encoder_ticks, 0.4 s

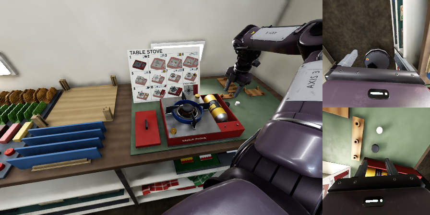R joints -19 121 -15 65 -67 42 -6, 361 -685 122, 0 0 -100, -99 15 0, 52. L joints 8 130 -13 117 -68 34 -19, 354 447 163, 0 0 -100, 71 -71 0, 110. Torso joints 622. Base. Head -36 43. Camera 121 -50 539, 59 -43 -68, -59 -81 0
1828,3421,1873,2793,1281,2521,1977,52,2138,3530,1903,3377,1278,2433,1834,110,622,0,0,2048,1640,2537

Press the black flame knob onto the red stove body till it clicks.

1721,3378,1921,2743,1341,2507,2028,52,2139,3530,1902,3377,1278,2432,1834,110,622,0,0,2048,1640,2538
